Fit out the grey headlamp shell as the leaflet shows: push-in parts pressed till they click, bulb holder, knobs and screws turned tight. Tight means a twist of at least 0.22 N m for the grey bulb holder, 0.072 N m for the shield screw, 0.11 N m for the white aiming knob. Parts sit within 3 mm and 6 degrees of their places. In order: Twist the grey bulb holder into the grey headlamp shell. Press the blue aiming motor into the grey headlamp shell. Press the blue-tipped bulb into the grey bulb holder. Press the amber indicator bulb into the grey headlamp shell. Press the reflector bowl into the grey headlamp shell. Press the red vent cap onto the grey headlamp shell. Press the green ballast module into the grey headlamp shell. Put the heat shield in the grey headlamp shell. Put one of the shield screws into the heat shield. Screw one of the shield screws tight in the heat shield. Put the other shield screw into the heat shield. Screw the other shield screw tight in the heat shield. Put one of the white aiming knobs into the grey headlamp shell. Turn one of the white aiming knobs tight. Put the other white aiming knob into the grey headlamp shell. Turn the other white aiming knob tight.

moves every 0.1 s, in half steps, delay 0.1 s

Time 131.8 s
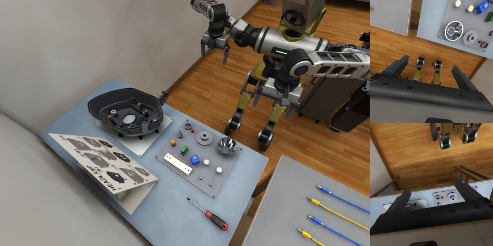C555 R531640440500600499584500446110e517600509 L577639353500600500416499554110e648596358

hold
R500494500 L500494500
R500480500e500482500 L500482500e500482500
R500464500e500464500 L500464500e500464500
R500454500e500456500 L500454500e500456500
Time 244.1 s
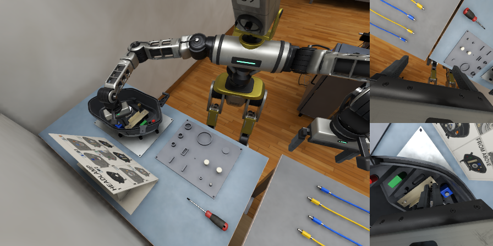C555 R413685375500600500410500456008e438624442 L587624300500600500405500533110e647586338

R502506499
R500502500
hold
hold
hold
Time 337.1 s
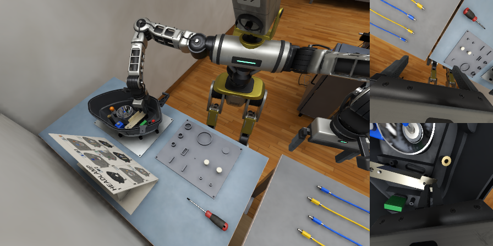C555 R435692402500600500518500598007e445610468 L588624300499600500405499533110e647586338

hold
hold
R500502500500500500500
hold
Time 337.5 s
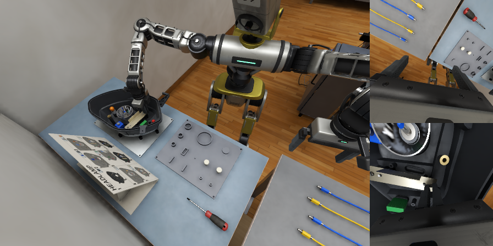C555 R435692402500600500521500598007e445610468 L587624300500600500405500533110e647586338

hold
hold
R500500500
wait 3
R500500500500500500510
R500500500500500500505
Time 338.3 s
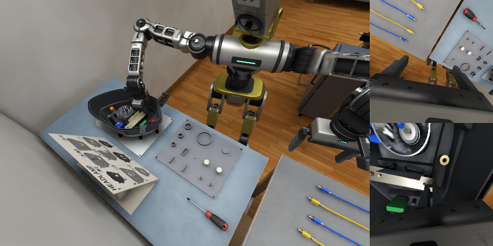C555 R435692402500600500521500598010e445610468 L587624300500600500405500533110e647586338

hold
hold
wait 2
R499494498
R501484497
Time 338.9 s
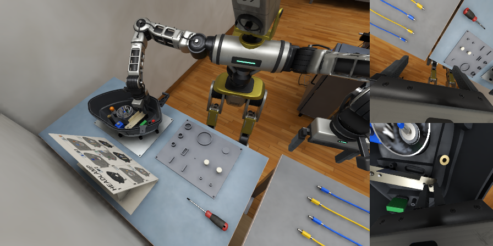C555 R435692402500600500521500598012e445610468 L587624300500600500405500533110e647586338

R508460493
R517438484500498500500
R539428463500488500500
R561430443500474500500
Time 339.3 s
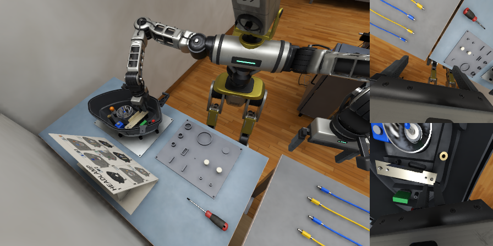C555 R438682399500600500519500598012e445610468 L587624300500600500405500533110e647586338

R577446428500460500500
R585466421502448499530
R590482417501440497500
R591492416499436498500
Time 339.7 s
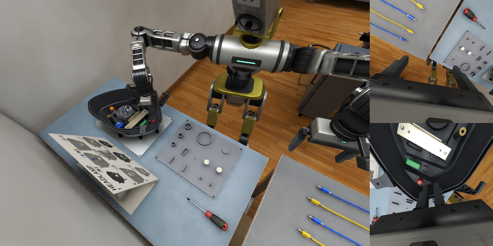C555 R455671383500600501486499599041e439620450 L587624300500600500405500533110e647586338

R591500416498436501500e491546374
R591506416500436500500
R591512416499434498500
R590520419499434498500
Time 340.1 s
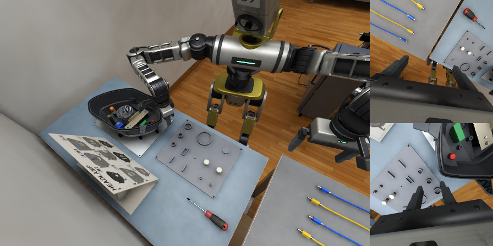C555 R475671364500600501440499580042e439629422 L587624300500600500405500533110e647587338

R588526419500436500500
R590530419499436498500
R589538421499438498500
R585546423497442499500
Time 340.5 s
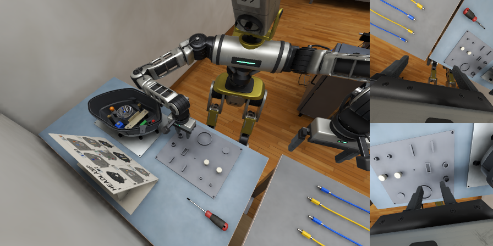C555 R495677347500600501409500542042e450636397 L587624300500600500405500533110e647587338

R582554424497454499500
R576562431497466499500
R558570447497480499500
R539570463499492498500
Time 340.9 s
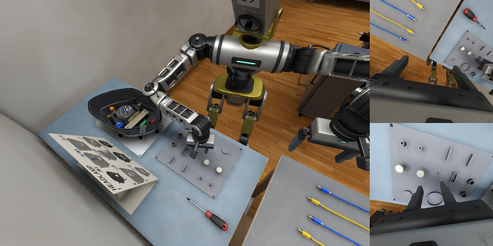C555 R513689331500600500401500511042e465642382 L587624300500600500405500533110e647587338

R520556481500498500500
R506540493498500501500
R499526498
R498516501
